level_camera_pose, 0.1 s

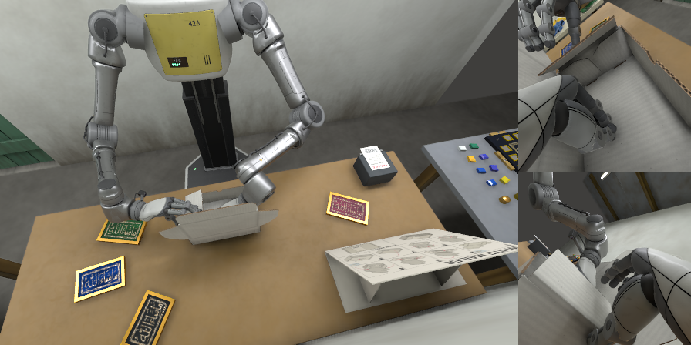R -231 769 326, 77 60 -21, 63 -77 9, 78, tips 11 5 135, 25 97 136, 7 100 135, -11 97 132. L -102 859 355, 1 100 0, 95 0 32, 0, tips 18 -45 134, 24 -53 135, 7 -50 133, -11 -56 131. Base. Camera 877, 0 83 55, 100 0 0
R442692332577560479563423509078t500500500i500500500m500500500r500500500 L474715339501600500595500532000t500500500i500500500m500500500r500500500 B500500500

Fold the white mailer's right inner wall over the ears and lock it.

R442693331577560479563423510073t500503500i500499499m500498500r500498500 L474719339501600500595499532000t504470485i496517491m499506497
